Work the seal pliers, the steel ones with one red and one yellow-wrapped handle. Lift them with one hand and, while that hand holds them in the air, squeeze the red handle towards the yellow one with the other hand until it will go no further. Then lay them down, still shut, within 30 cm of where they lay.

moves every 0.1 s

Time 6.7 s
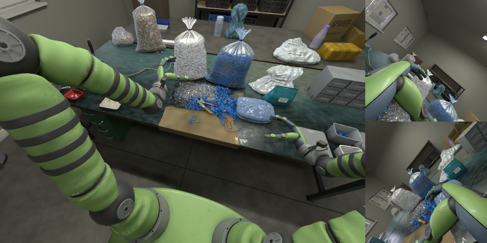C553 R610645355417519553554505584118t515472641i523610644m506610644e634551267 L503598403576515563559524423118t515527641i523390644m506390644e434528304

R499499499 L499499499t502499500i500501500m500501500
Lt499495502i500511502m500515501
Lt495496501
Lt492496501i500510501m500514500
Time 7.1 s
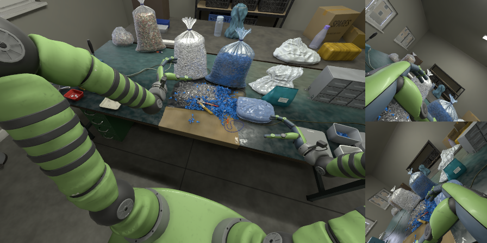C553 R610645355417519553554505584118t515472641i523610644m506610644e634551267 L503598403576515563559524423107t512523642i523400646m506403645e433528304

Lt493496500i500505499
Lt496496501i500504499
Li500504499
Lt500497501i500504499
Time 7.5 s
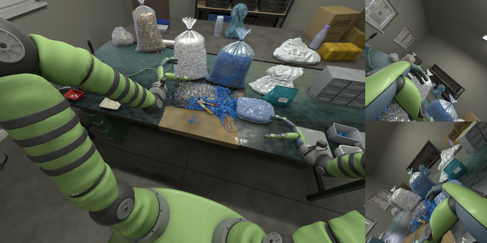C553 R610645355417519553554505584118t515472641i523610644m506610644e634551267 L503598403576515563559524423097t507519643i523406644m506407644e433528304

Lt500497501
Lt500497501
Lt500497501
Lt500496501
Lt501496501
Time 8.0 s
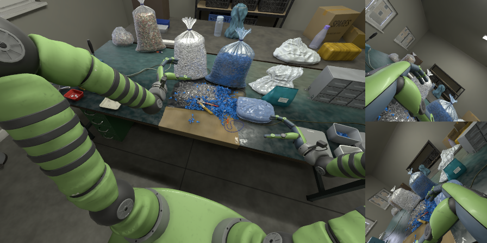C553 R610645355417519553554505584118t515472641i523610644m506610644e634551267 L503598403576515563559524423093t507516644i523408644m506407644e433528304

Lt501495501
Lt501494501
Lt501493501
Lt501492501
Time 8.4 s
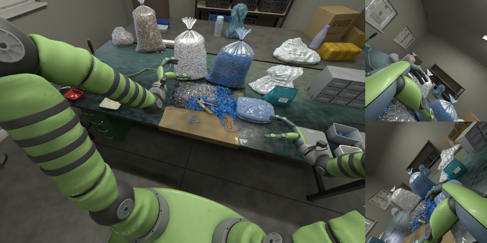C553 R610645355417519553554505584118t515472641i523610644m506610644e634551267 L503598403576515563559524423086t508508646i523408644m506407644e433528304

L499499498t501492501
Lt501491500
Lt501491500
Lt502489500
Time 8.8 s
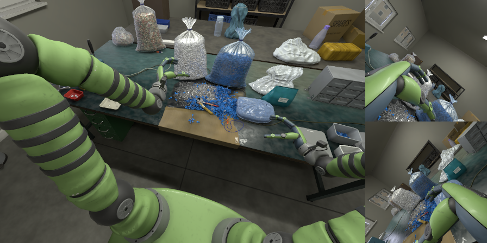C553 R610645355417519553554505584118t515472641i523610644m506610644e634551267 L503598402576515563559524423077t510500646i523408644m506407644e433528303

L499499499t502486501
Lt502485501
Lt502484501
L500502501500501500500t502485500
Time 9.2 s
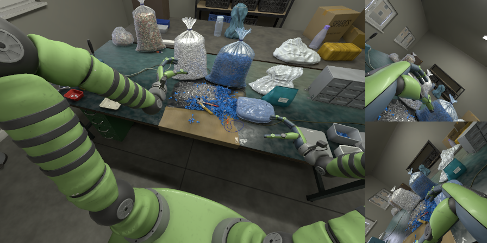C553 R610645355417519553554505584118t515472641i523610644m506610644e634551267 L503598402576515563559524423058t512481647i523408644m506407644e433528303

L503513507501504503500t502486500
L507527515501508506500t502487499
L511541523501512510500t502487498
L513548527501515513500
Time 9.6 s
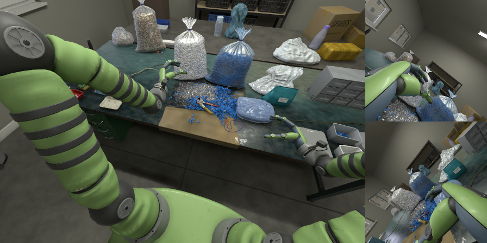C553 R610645355417519553554505584118t515472641i523610644m506610644e634551267 L506605407580519558552528419041t515464647i523408644m506407644e436531311

L514549527502517514500t501495499
L513547525502518515500
L512544524502519515500
L512542523502519515500
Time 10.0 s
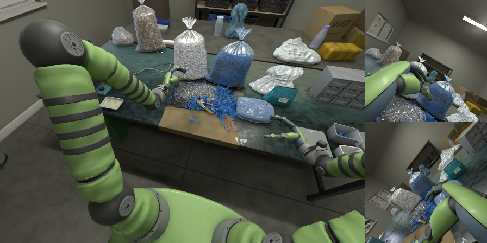C553 R610645355417519553554505584118t515472641i523610644m506610644e634551267 L510621414585530543532536412036t516459646i523408644m506407644e440539326

L512541522502518515500
L512540521502518515500
L513539520502518515500
L513538520502518515500
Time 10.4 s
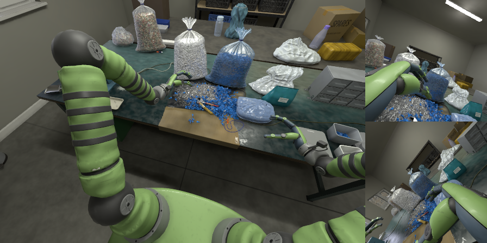C553 R610645355417519553554505584118t515472641i523610644m506610644e634551267 L515637421585546523502541409036t516459646i523408644m506407644e442548337

L514538520502518516500e515527527
L514538519502518516500e517528527
L515538519502518515500e519529526
L515539518501518515500
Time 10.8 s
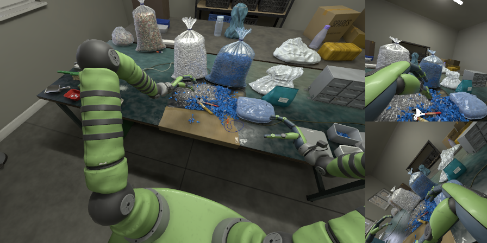C552 R604644352418519553555505583118t515472641i523610644m506610644e627549264 L514648425580560508478541412036t516459646i523408644m506407644e441556346

L516540518501518515500
L517541518502518515500
L518543517502518515500
L519546517502518515500
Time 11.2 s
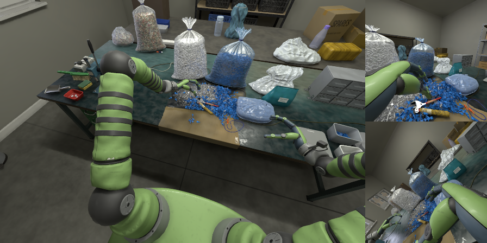C552 R604644352418519553555505583118t515472641i523610644m506610644e627549264 L520665431567574491450536421036t516459646i523408644m506407644e449568354

L521549516502518515500
L522551514502517515500
L523550511502516513500
L522547507502513510500
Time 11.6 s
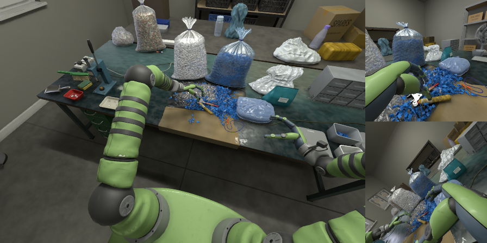C552 R604644352418519553555505583118t515472641i523610644m506610644e627549264 L526683436550584480430526434036t516459646i523408644m506407644e461584361

L519541503502508506500
L515533499501504503500
L509520498
L504509498
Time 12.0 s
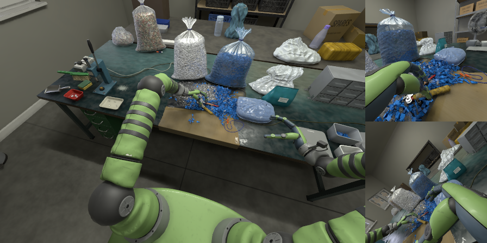C552 R604644352418519553555505583118t515472641i523610644m506610644e627549264 L531695436543587477423523440036t516459646i523408644m506407644e468596363

hold
hold
L500500499
L503507498
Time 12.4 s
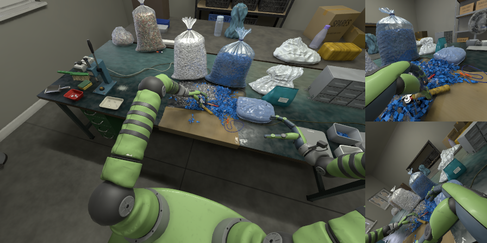C552 R604644352418519553555505583118t515472641i523610644m506610644e627549264 L532696436544587478423523440036t516459646i523408644m506407644e468596363

L508514496
L511520495
L511520495
L509517495
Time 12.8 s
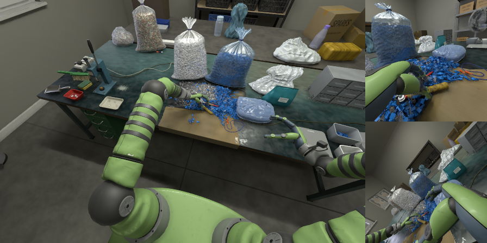C552 R604644352418519553555505583118t515472641i523610644m506610644e627549264 L536702435544587478423523440036t516459646i523408644m506407644e470601364

L507514496
L504508497
hold
L500502498500500501500
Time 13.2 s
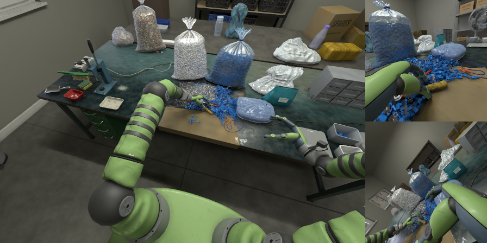C552 R604644352418519553555505583118t515472641i523610644m506610644e627549264 L537705434544587478424523440036t516458645i523408644m506407644e471603364

Lt500500501
Lt499501501
hold
Lt499499500
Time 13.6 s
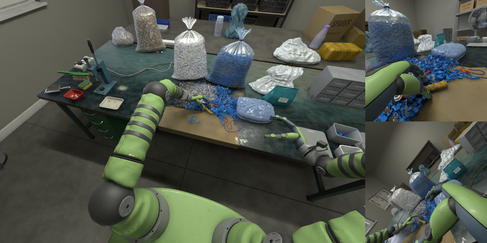C552 R604644352418519553555505583118t515472641i523610644m506610644e627550264 L537704434543587478423523440036t516458646i523408644m506407644e471603364

Lt499496500
Lt499494499
Lt499492498
Lt500492498
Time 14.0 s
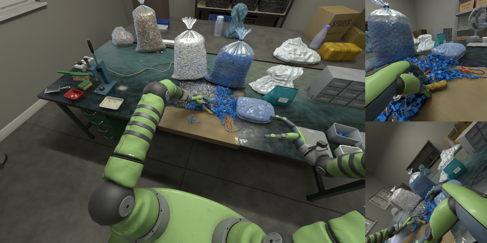C552 R604644352418519553555505583118t515472641i523610644m506610644e627550264 L537705434543587478423522440030t516453645i523408644m506407644e471603364

hold
Lt501500500
Lt501506502
Lt502511503
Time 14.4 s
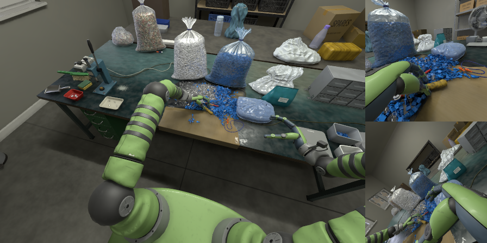C552 R604644352418519553555505583118t515472641i523610644m506610644e627549264 L537705434543587478423522440027t517450645i523408644m506407644e471603364

Lt501514503
Lt500516502
L499501498500500500500t498514501
Lt496507499
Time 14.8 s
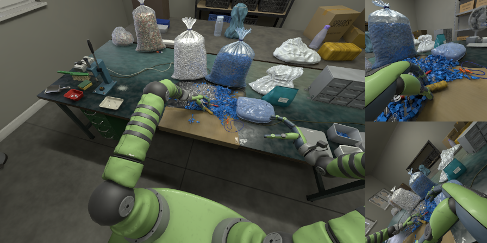C552 R604644352418519553555505583118t515472641i523610644m506610644e627549264 L537704434543587478423523440038t519461647i523408644m506407644e471603364

L498503498t494499498
Lt493492497
Lt492497498i500508500m500508500
Li501513500m500511500
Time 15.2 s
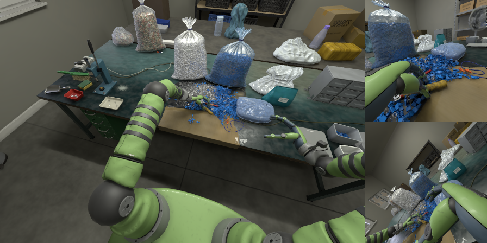C552 R604644352418519553555505583118t515472641i523610644m506610644e627550264 L537705434543587478423523440028t512455644i523412644m506412644e471603364

Lt503478495i501512500m500511500
Lt509475495i500511500m500511500
Lt511479496i500510500m500510500
Lt511484496m500511499
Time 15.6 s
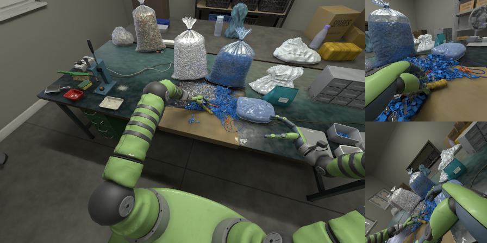C552 R604644352418519553555505583118t515472641i523610644m506610644e627549264 L537705434543587478423523440013t517446643i526417645m506419645e471603364

Lt510486496
hold
Lt503484496m500506499
Lt498484495m500504499
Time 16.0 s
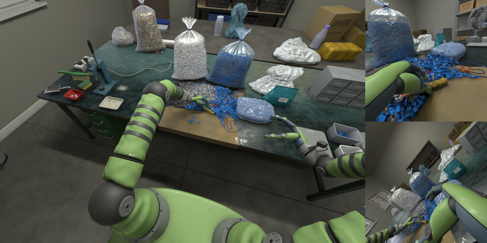C552 R604644352418519553555505583118t515472641i523610644m506610644e627549264 L537705434543587478423523440012t522446644i526418645m506422645e471603364

Lt493484495
hold
hold
hold
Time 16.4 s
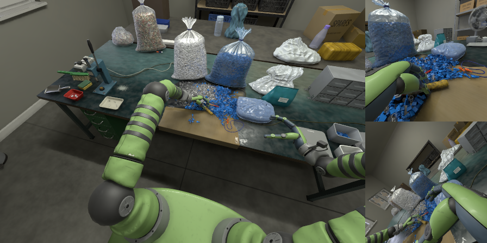C552 R604644352418519553555505583118t515472641i523610644m506610644e627549264 L537705434543587478423523440012t515446643i525418645m506419646e471603364

Lt508486496
R494501505499501498500 L500495499t510486496
R485503516498502496500 L500488499t511486496
R473506528496504492500 L499478498501501499500t507486496
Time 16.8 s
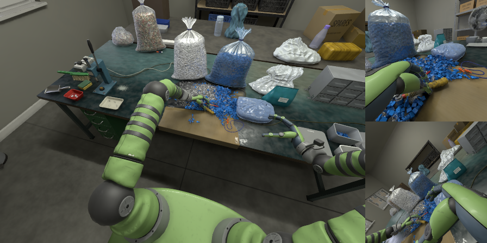C552 R602645355419522554556505583118t515472641i523610644m506610644e626549265 L537704434543587478423523440012t523446644i526418645m506421646e471602364

R464509538494505489500 L498469496502501498500t501486496m500503499
R459511543492507485500 L498461491503502497500t494486496m500502499
R457512546491508483500 L499456486504503495500
R457512545491509481500 L499457478505505493500
